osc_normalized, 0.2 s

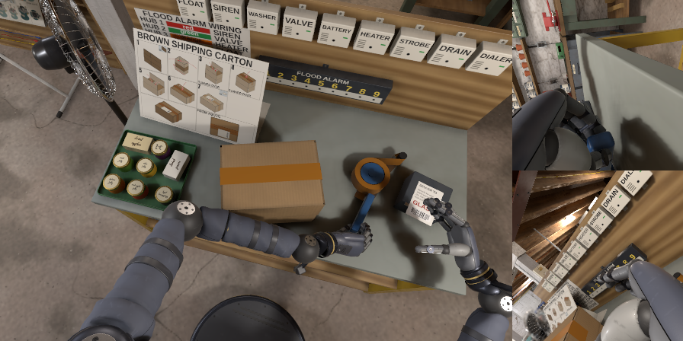R 530 -277 242, 1 100 5, 99 -2 13, 96, tips 15 -12 123, 21 104 125, 4 106 125, -13 107 121, -28 103 103. L 522 -163 34, 79 -16 -59, 19 98 0, 16, tips 15 -33 124, 19 -64 125, 3 -64 125, -12 -60 121, -27 -62 109. Base. Camera 242 36 992, 35 13 -93, 34 -94 -1

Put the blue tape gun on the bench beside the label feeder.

[0.000, 0.000, 0.000, 0.000, 0.000, 0.000, -0.99, 0.000, 0.000, 0.000, 0.000, 0.000, 0.000, 0.000, 0.000, 0.000, 0.000, 0.000, 0.000, 0.000, 0.000, 0.000, -0.002, 0.001, -0.022, -0.004, -0.014, 0.000, 0.98, -0.010, -0.001, -0.001, 0.000, 0.000, 0.000, 0.000, 0.000, 0.000, 0.000, 0.000, 0.000, 0.000, 0.000, 0.000, 0.000, 0.000, 0.000]
